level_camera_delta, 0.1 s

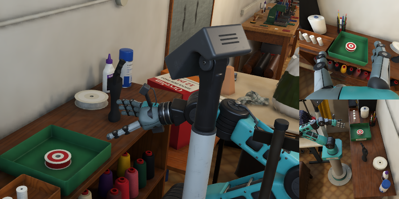R -51 468 912, -91 34 23, 17 -21 96, 106, tips 0 -64 122, 19 62 123, 0 62 123, -19 62 123. Camera 669, 3 40 92, 100 -7 0

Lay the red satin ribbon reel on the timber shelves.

R471510522492502493500
